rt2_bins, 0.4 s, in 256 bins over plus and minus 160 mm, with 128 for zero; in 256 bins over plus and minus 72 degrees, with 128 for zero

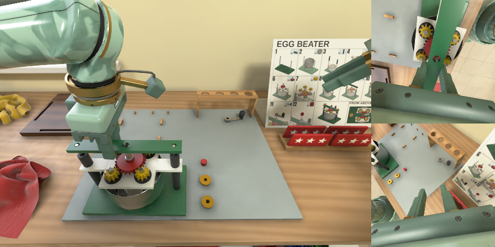R 540 -319 1093, 30 53 -79, 87 -50 0, 32. L 417 145 1019, 1 12 -99, -100 1 -1, 27. Base. Head 0 42. Camera 193 0 1280, 74 0 -67, 0 -100 0

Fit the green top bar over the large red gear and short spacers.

0 128 128 128 128 128 128 181 128 128 124 128 128 128 255 128 128 128 128 128
